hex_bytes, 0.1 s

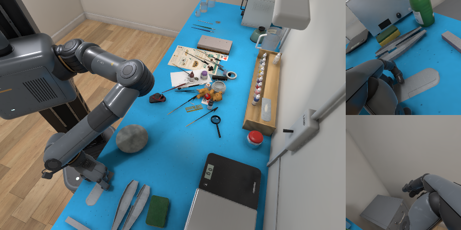R -548 495 47, 85 52 -9, -14 5 -99, 96, tips 17 -13 122, 29 106 123, 6 107 125, -18 107 121. L -294 772 230, -8 99 -8, -96 -5 29, 29, tips 17 -15 108, 27 -77 109, 6 -44 75, -13 -41 67. Camera 774, 0 81 59, 100 0 0

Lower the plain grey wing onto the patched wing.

800800800800800800000800800800800800800800800800800800800819891817800800800B23800800800800800800800800800800800800
